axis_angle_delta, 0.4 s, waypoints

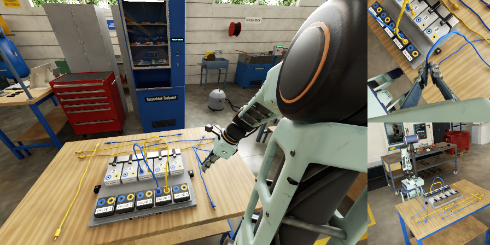R 393 -60 173, 18 35 -92, 89 -45 0, 9. Base. Head -12 33. Camera 6 117 670, 82 -17 -55, -20 -98 0

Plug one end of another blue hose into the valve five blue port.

position: -1.4 10.0 -2.5; rotation: 0.53 -0.14 0.84 25.5; gripper: 0.0
